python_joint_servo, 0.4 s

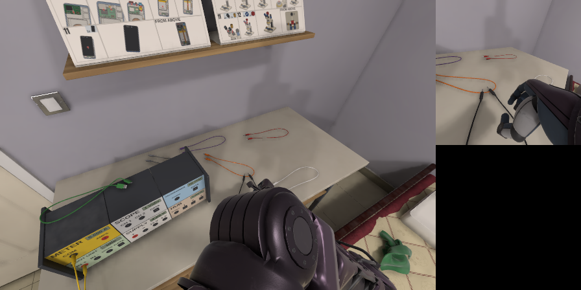R joints -48 11 42 105 -2 -42 102, 107 -523 884, 46 -13 -88, -28 -96 -1, 10, tips 14 23 90, 15 56 92, 5 37 63, -8 33 56, -18 33 50. Torso joints 837. Base. Head -65 44. Camera 83 -78 1561, 30 -64 -70, -91 -42 0
arm.servo_j([-0.845, 0.194, 0.725, 1.835, -0.033, -0.727, 1.784])
arm.gripper.move(0.010)
arm.move_thumb(0.014, 0.023, 0.090)
arm.move_index(0.015, 0.056, 0.092)
arm.move_middle(0.005, 0.037, 0.063)
arm.move_ring(-0.008, 0.033, 0.056)
arm.move_little(-0.018, 0.033, 0.050)
torso.move(0.837)
base.move(0.000, 0.000, 0.000)
head.move(-1.135, 0.777)

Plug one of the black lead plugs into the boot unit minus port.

arm.servo_j([-0.576, 0.309, 0.814, 1.461, -0.103, -0.705, 1.874])
arm.gripper.move(0.011)
arm.move_thumb(0.014, 0.023, 0.091)
arm.move_ring(-0.009, 0.034, 0.055)
arm.move_little(-0.018, 0.033, 0.051)
